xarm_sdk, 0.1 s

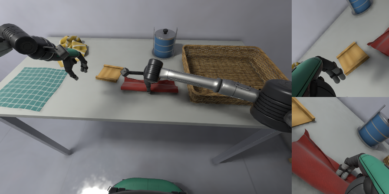R 564 15 15, 2 0 -100, 100 1 2, 43, tips 15 16 125, 23 75 125, 7 75 125, -10 40 66, -22 39 59. L 520 304 130, 0 1 -100, -97 26 1, 35, tips 15 -22 125, 23 -72 126, 6 -72 126, -10 -40 66, -21 -39 59. Base. Head 3 46. Camera 124 4 490, 62 4 -79, 5 -100 -1
right.set_servo_cartesian([564.2, 14.9, 15.5, 178.6, -0.1, 90.6])
right.set_gripper_position(384)
right.move_thumb(15.0, 16.3, 124.5)
right.move_index(23.3, 74.8, 125.2)
right.move_middle(6.7, 74.6, 125.0)
right.move_ring(-9.9, 40.1, 66.2)
right.move_little(-21.6, 39.4, 59.4)
left.set_servo_cartesian([519.7, 304.1, 129.5, 179.7, 0.5, -105.0])
left.set_gripper_position(314)
left.move_thumb(14.8, -21.5, 124.9)
left.move_index(23.5, -71.6, 125.9)
left.move_middle(6.3, -72.4, 125.6)
left.move_ring(-10.2, -40.4, 65.6)
left.move_little(-21.2, -39.4, 59.2)
base.move(0.0, 0.0, 0.0)
head.move(3.0, 45.9)

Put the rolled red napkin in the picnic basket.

right.set_servo_cartesian([566.4, 15.1, 14.1, 178.5, -0.1, 90.5])
right.set_gripper_position(317)
right.move_thumb(14.9, 19.5, 124.5)
right.move_index(23.3, 70.8, 125.2)
right.move_middle(6.7, 69.6, 125.0)
right.move_ring(-9.9, 40.1, 66.3)
right.move_little(-21.2, 39.5, 58.9)
left.set_servo_cartesian([519.8, 304.1, 129.5, 179.7, 0.5, -105.0])
left.move_thumb(14.8, -21.6, 124.8)
left.move_index(23.5, -71.8, 125.9)
left.move_middle(6.3, -72.4, 125.5)
left.move_ring(-10.3, -40.4, 65.3)
left.move_little(-20.9, -39.5, 59.3)
base.move(0.1, 0.0, 0.0)
